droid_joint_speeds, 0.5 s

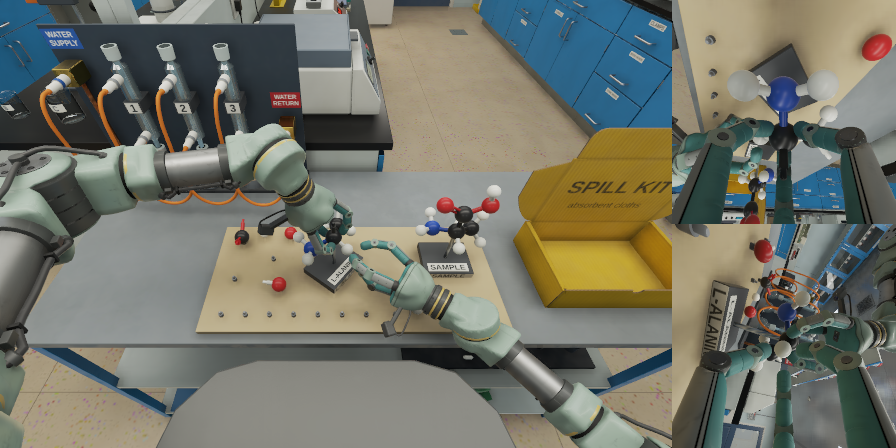R joints 9 35 -37 107 -58 18 91, 474 -49 869, 57 82 5, 10 -13 99, 33, tips 0 -25 146, 21 12 146, -21 12 147. L joints 81 26 -90 101 -123 77 105, 516 8 887, 14 -35 -93, 64 75 -19, 27, tips 0 21 144, 18 -11 145, -20 -11 145. Torso joints 354. Base. Head 0 48. Camera 104 -1 1386, 67 0 -75, 0 -100 0

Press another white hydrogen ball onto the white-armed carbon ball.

[0.26, 0.12, -0.03, 0.08, -0.32, 0.65, -0.96, 0.73, 0.000, 0.000, 0.000, 0.000, 0.000, 0.000, 0.000, 0.000, 0.000, 0.02, 0.00, 0.01, 0.01, 0.01, 0.02, 0.00, 0.91, 0.000, 0.000, 0.000, 0.000, 0.000, 0.000, 0.000, 0.000, 0.000, 0.000, 0.000, 0.000, 0.000, 0.00, 0.00]
